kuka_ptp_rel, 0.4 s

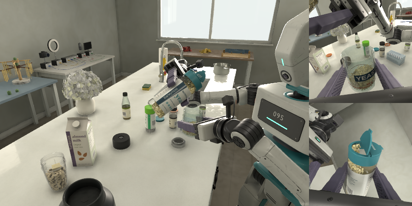R joints 79 28 -37 90 -86 51 -68, 579 10 454, 41 91 -4, 52 -20 83, 62. L joints 79 33 -53 97 -71 55 -24, 501 -53 306, 14 -93 -34, -99 -15 0, 70. Torso joints 373. Base. Camera 818 550 686, -26 -87 -41, -96 30 -1

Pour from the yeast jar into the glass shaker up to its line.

R: PTP_REL {A1 4.86, A2 2.04, A3 -0.06, A4 -2.01, A5 5.62, A6 9.19, A7 14.07}
R: GRIP(52.8)
L: PTP_REL {A1 -4.68, A2 -8.10, A3 -5.66, A4 -6.68, A5 -3.24, A6 -5.62, A7 -6.96}
L: GRIP(61.9)
